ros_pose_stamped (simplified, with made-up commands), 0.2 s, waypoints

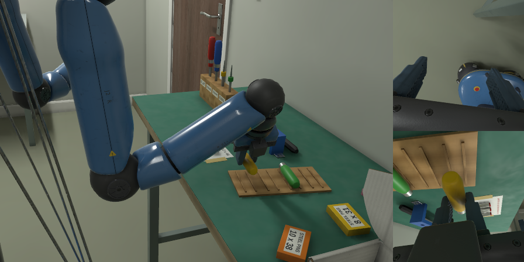R 429 -293 888, 35 36 -87, -83 55 -11, 24. L 469 376 776, 4 0 -100, 2 -100 0, 94. Base. Camera -262 -765 1347, 66 61 -43, 70 -72 5
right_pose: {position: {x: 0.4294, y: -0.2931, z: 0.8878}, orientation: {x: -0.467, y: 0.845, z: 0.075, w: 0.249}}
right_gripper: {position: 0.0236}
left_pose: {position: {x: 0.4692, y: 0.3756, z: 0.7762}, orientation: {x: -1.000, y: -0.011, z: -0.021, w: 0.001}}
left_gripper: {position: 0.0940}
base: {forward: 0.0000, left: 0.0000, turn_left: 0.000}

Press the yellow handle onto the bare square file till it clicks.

right_pose: {position: {x: 0.4445, y: -0.2741, z: 0.9304}, orientation: {x: -0.531, y: 0.803, z: -0.003, w: 0.271}}
right_gripper: {position: 0.0002}
left_pose: {position: {x: 0.4690, y: 0.3760, z: 0.7760}, orientation: {x: -1.000, y: -0.011, z: -0.021, w: 0.000}}
base: {forward: 0.0000, left: -0.0001, turn_left: 0.000}
